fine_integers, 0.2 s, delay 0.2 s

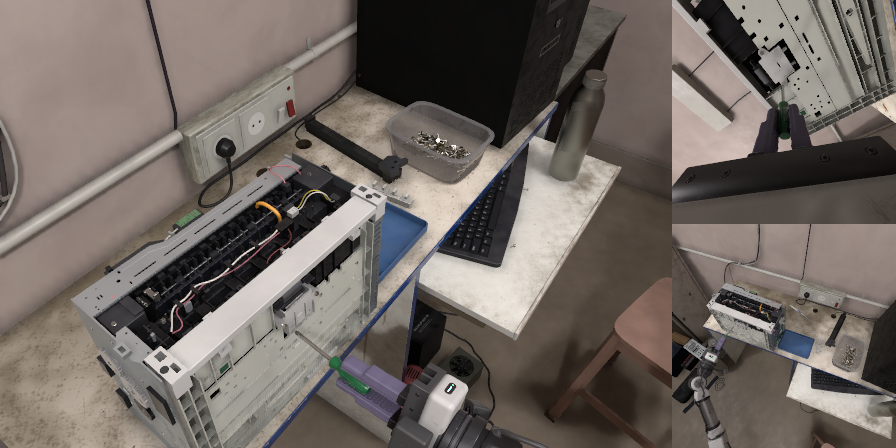R 736 217 949, 100 2 2, 1 38 -93, 15. Camera 543 493 1521, 44 -57 -70, -80 -60 -1
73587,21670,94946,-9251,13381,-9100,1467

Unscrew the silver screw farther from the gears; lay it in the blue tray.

73111,21256,95080,-1402,15038,-1900,0
